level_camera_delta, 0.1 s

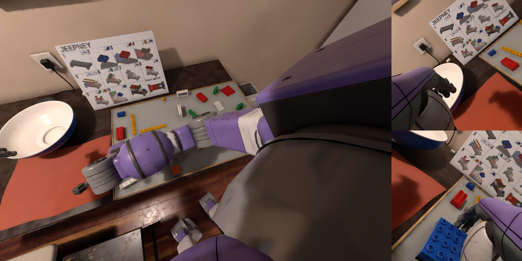R -281 524 152, -1 100 1, -40 -1 92, 77, tips 14 1 124, 23 92 125, 6 93 125, -10 40 65. L -524 358 66, 0 100 0, 19 0 -98, 96, tips 15 12 123, 21 -106 124, 4 -106 125, -13 -107 122. Base. Head -41 61. Camera 580, 0 87 48, 100 0 0

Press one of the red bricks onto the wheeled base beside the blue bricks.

R503487503500500500503t501498500i500502500m500501500r500500501 L500500500 B500500500
